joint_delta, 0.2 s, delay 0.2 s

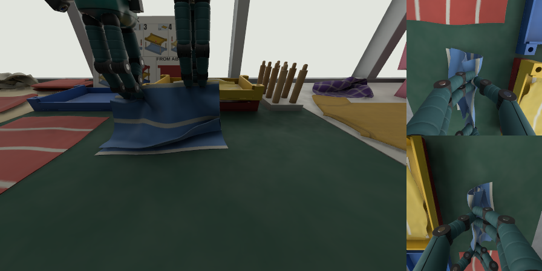R joints 114 39 -71 104 -86 93 90, 430 13 109, 1 0 -100, -100 -1 -1, 0, tips 0 -5 146, 12 5 147, -12 6 147. L joints 112 64 -78 119 -84 84 78, 434 124 89, 1 0 -100, 100 -3 1, 0, tips 0 7 147, 12 -6 148, -12 -6 148. Torso joints 397. Base. Head 0 32. Camera 187 0 145, 85 0 -53, 0 -100 0

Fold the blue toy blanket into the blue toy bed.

R532506518494514522499500t500509496i500493497m500493497 L552525521506539529506500t500488495i500509496m500509496 B500500500
